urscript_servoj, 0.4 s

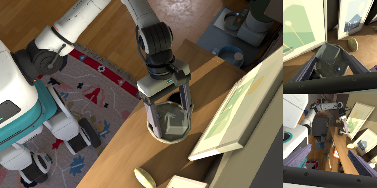R joints 82 36 -21 110 -55 87 -8, 311 -52 1347, -9 90 -43, 99 12 5, 128. L joints 22 113 2 104 -62 75 19, 436 440 1210, 52 -14 -84, 3 -98 18, 92. Torso joints 382. Camera 598 267 2017, -32 17 -93, 55 83 -4
servoj([1.4308, 0.6303, -0.3635, 1.9271, -0.9612, 1.5223, -0.1425]) # right
rq_move(0) # right
servoj([0.3857, 1.9708, 0.0333, 1.8105, -1.0762, 1.3134, 0.3291]) # left
rq_move(72) # left
set_torso([0.382])

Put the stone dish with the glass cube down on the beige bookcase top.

servoj([1.4301, 0.6316, -0.3621, 1.9293, -0.9604, 1.5220, -0.1417]) # right
servoj([0.5146, 1.8711, -0.0389, 1.7306, -1.0088, 1.3598, 0.3064]) # left
rq_move(61) # left
